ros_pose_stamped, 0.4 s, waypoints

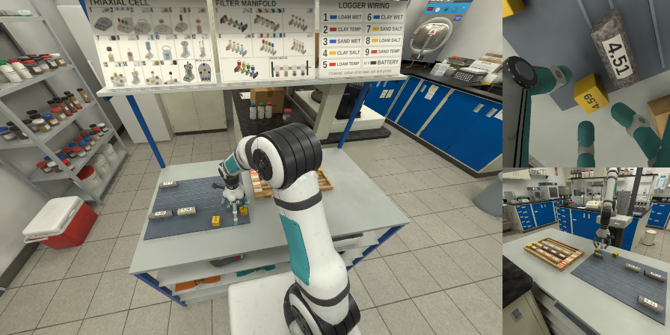R 531 151 948, 1 -7 -100, 17 -98 7, 52, tips 0 -34 147, 113 -37 129, 20 28 147, -20 27 146, -108 -35 133. Base. Camera 24 172 1663, 72 -14 -68, -18 -98 0
pose: {position: {x: 0.5308, y: 0.1511, z: 0.9485}, orientation: {x: 0.996, y: 0.088, z: 0.002, w: 0.034}}
gripper: {position: 0.0522}
thumb: {thumb_x: 0.0000, thumb_y: -0.0343, thumb_z: 0.1469}
index: {index_x: 0.1126, index_y: -0.0367, index_z: 0.1292}
middle: {middle_x: 0.0200, middle_y: 0.0276, middle_z: 0.1468}
ring: {ring_x: -0.0201, ring_y: 0.0273, ring_z: 0.1465}
little: {little_x: -0.1084, little_y: -0.0354, little_z: 0.1331}
base: {forward: 0.0000, left: 0.0000, turn_left: 0.000}

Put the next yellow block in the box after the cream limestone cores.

pose: {position: {x: 0.4905, y: 0.2666, z: 0.9430}, orientation: {x: 0.996, y: -0.080, z: -0.002, w: 0.038}}
gripper: {position: 0.0523}
index: {index_x: 0.1128, index_y: -0.0367, index_z: 0.1290}
middle: {middle_x: 0.0204, middle_y: 0.0273, middle_z: 0.1469}
ring: {ring_x: -0.0202, ring_y: 0.0273, ring_z: 0.1464}
little: {little_x: -0.1123, little_y: -0.0366, little_z: 0.1293}
